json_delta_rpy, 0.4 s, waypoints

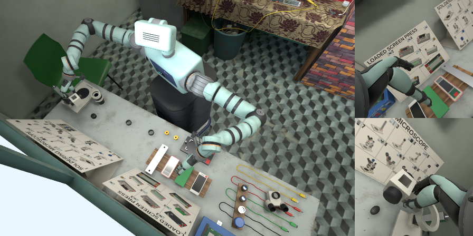R 579 -291 228, 2 5 -100, 100 2 3, 24, tips 13 22 107, 18 58 108, 4 58 108. L 404 435 229, 5 -31 -95, -99 -10 -2, 81, tips 13 10 103, 18 -89 104, 3 -90 105. Base. Camera 558 625 1159, -29 -37 -89, -72 69 -5

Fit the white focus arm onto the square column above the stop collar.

{"right": {"position": {"x": 14.4, "y": -54.4, "z": 28.9}, "rotation": {"roll": 0.4, "pitch": 0.6, "yaw": -25.7}, "grip": 0.11, "thumb": {"thumb_x": 0.8, "thumb_y": 31.9, "thumb_z": -10.4}, "index": {"index_x": -0.7, "index_y": -14.6, "index_z": -3.9}, "middle": {"middle_x": 0.4, "middle_y": -13.5, "middle_z": -4.8}}, "left": {"position": {"x": -0.3, "y": 0.2, "z": 0.1}}, "base": {"forward": -0.1, "left": 0.1, "turn_left": 0.0}}
